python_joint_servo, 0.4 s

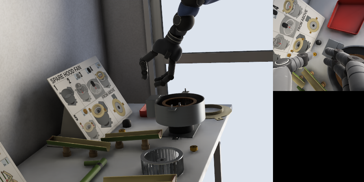R joints 127 47 -118 117 -67 -11 -51, 833 -272 1009, 57 -2 -82, -72 -48 -49, 29, tips 0 -26 176, 15 26 177, -15 25 178. Torso joints 540. Base. Camera 38 1237 1412, 48 -84 -26, -87 -48 -9
arm.servo_j([2.212, 0.812, -2.062, 2.035, -1.161, -0.198, -0.898])
arm.gripper.move(0.029)
arm.move_thumb(0.000, -0.026, 0.176)
arm.move_index(0.015, 0.026, 0.177)
arm.move_middle(-0.015, 0.025, 0.178)
torso.move(0.540)
base.move(0.000, 0.000, 0.000)

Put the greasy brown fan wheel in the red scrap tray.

arm.servo_j([2.241, 0.753, -2.118, 1.952, -1.287, 0.273, -0.751])
arm.gripper.move(0.033)
arm.move_thumb(0.000, -0.029, 0.176)
arm.move_middle(-0.015, 0.027, 0.178)
torso.move(0.539)
